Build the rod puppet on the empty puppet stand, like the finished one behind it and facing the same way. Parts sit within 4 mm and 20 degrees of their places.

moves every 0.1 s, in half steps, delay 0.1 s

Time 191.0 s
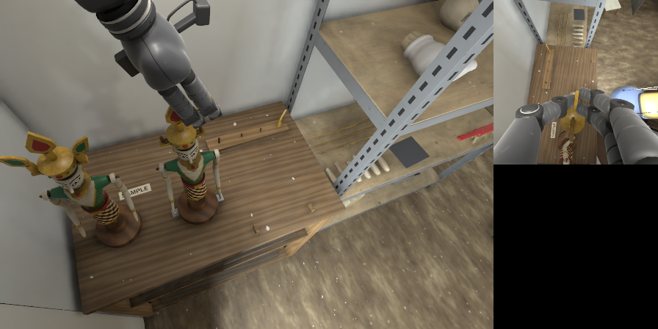C560 R490593333538592513540497408001t500487676i515512678m485510678e549467282

hold
R499502497498498499500
R497508498497494498500
R497512498
R500514496
R502516497
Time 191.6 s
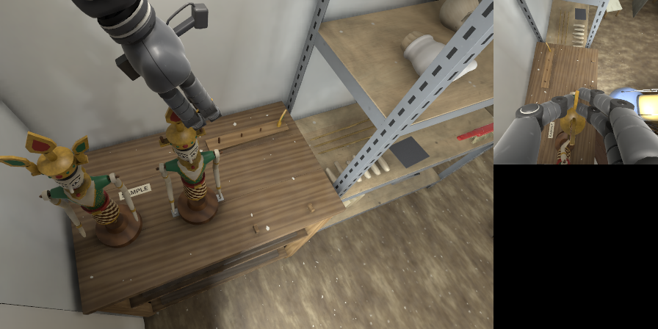C560 R490596333538592512542495409001t500487676i515512678m485510678e548468282

R502516497
R500514496
R500510496
R499504497
R499500497
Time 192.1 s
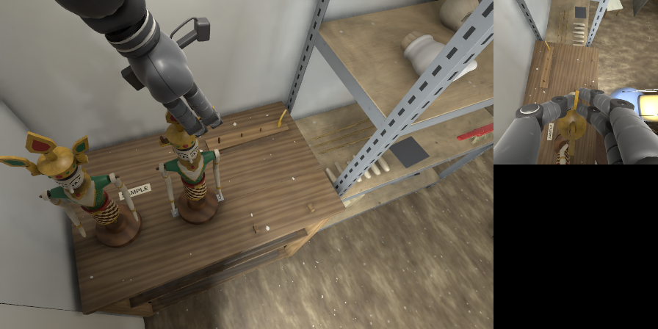C560 R490600333538592512542495409001t500487676i515512678m485510678e548471283

Ri500493497m500494498
hold
hold
Rt500504499i500497499m500497499
Rt500500501i500500501m500499500
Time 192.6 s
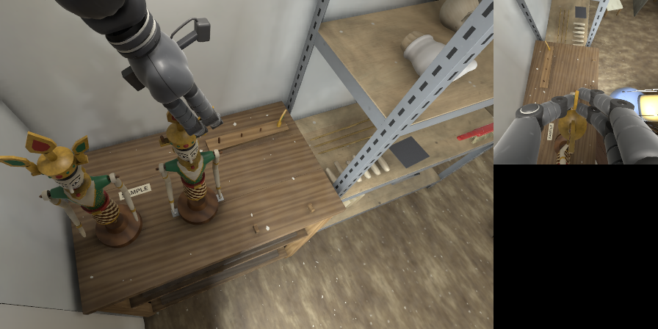C560 R490600333538592512542495409001t500487677i515512678m485510678e548471284

Rt500498500i500502500m500501500
Rt500497500i500503500m500503500
Rt500497499i500504499m500504499
Rt500494500i500506500m500508500
Ri500504500m500506500
